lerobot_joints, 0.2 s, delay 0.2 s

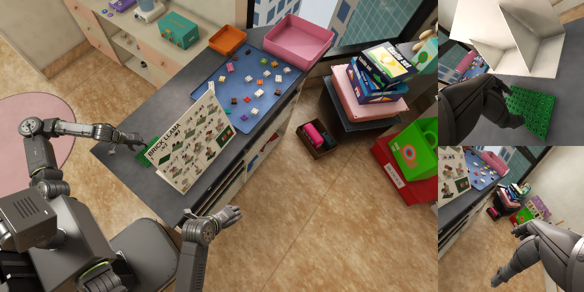R joints 143 62 -124 110 -89 69 -134, 513 -280 256, 0 0 -100, 100 0 0, 81, tips 13 -10 103, 18 89 104, 3 90 105, -11 90 102, -24 88 86. L joints 114 84 -115 133 73 -54 31, 430 264 88, 0 0 -100, -92 40 0, 29, tips 13 -11 105, 13 -68 105, 5 -37 63, -8 -34 56, -18 -33 50. Torso joints 586. Base. Camera 433 -430 1157, 25 38 -89, 77 -64 -6
{"right_j1.pos": 142.8, "right_j2.pos": 61.5, "right_j3.pos": -123.5, "right_j4.pos": 109.8, "right_j5.pos": -89.4, "right_j6.pos": 69.1, "right_j7.pos": -134.0, "right_grip.pos": 100, "right_thumb_x.pos": 12.5, "right_thumb_y.pos": -10.3, "right_thumb_z.pos": 103.3, "right_index_x.pos": 17.8, "right_index_y.pos": 89.0, "right_index_z.pos": 104.3, "right_middle_x.pos": 3.3, "right_middle_y.pos": 89.6, "right_middle_z.pos": 105.3, "right_ring_x.pos": -10.6, "right_ring_y.pos": 89.9, "right_ring_z.pos": 102.2, "right_little_x.pos": -23.7, "right_little_y.pos": 87.8, "right_little_z.pos": 85.8, "left_j1.pos": 113.5, "left_j2.pos": 83.8, "left_j3.pos": -114.9, "left_j4.pos": 132.6, "left_j5.pos": 73.0, "left_j6.pos": -54.2, "left_j7.pos": 30.9, "left_grip.pos": 36, "left_thumb_x.pos": 12.7, "left_thumb_y.pos": -10.5, "left_thumb_z.pos": 104.6, "left_index_x.pos": 13.1, "left_index_y.pos": -68.1, "left_index_z.pos": 105.3, "left_middle_x.pos": 5.3, "left_middle_y.pos": -36.7, "left_middle_z.pos": 62.7, "left_ring_x.pos": -8.4, "left_ring_y.pos": -33.8, "left_ring_z.pos": 55.7, "left_little_x.pos": -18.3, "left_little_y.pos": -33.3, "left_little_z.pos": 49.9, "t1.pos": 586.2, "forward.pos": 0.0, "left.pos": 0.0, "turn_left.pos": 0.0}

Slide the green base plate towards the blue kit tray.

{"right_j1.pos": 142.8, "right_j2.pos": 61.5, "right_j3.pos": -123.5, "right_j4.pos": 109.9, "right_j5.pos": -89.4, "right_j6.pos": 69.1, "right_j7.pos": -134.0, "right_grip.pos": 100, "right_thumb_x.pos": 12.5, "right_thumb_y.pos": -10.3, "right_thumb_z.pos": 103.3, "right_index_x.pos": 17.8, "right_index_y.pos": 89.0, "right_index_z.pos": 104.3, "right_middle_x.pos": 3.3, "right_middle_y.pos": 89.6, "right_middle_z.pos": 105.3, "right_ring_x.pos": -10.6, "right_ring_y.pos": 89.9, "right_ring_z.pos": 102.2, "right_little_x.pos": -23.7, "right_little_y.pos": 87.8, "right_little_z.pos": 85.8, "left_j1.pos": 105.0, "left_j2.pos": 81.2, "left_j3.pos": -118.7, "left_j4.pos": 132.6, "left_j5.pos": 59.5, "left_j6.pos": -46.8, "left_j7.pos": 39.0, "left_grip.pos": 37, "left_thumb_x.pos": 12.8, "left_thumb_y.pos": -10.2, "left_thumb_z.pos": 104.6, "left_index_x.pos": 13.1, "left_index_y.pos": -68.3, "left_index_z.pos": 105.3, "left_middle_x.pos": 5.3, "left_middle_y.pos": -36.8, "left_middle_z.pos": 62.8, "left_ring_x.pos": -8.4, "left_ring_y.pos": -33.9, "left_ring_z.pos": 55.9, "left_little_x.pos": -18.1, "left_little_y.pos": -33.3, "left_little_z.pos": 49.9, "t1.pos": 586.2, "forward.pos": 0.0, "left.pos": 0.1, "turn_left.pos": 0.0}
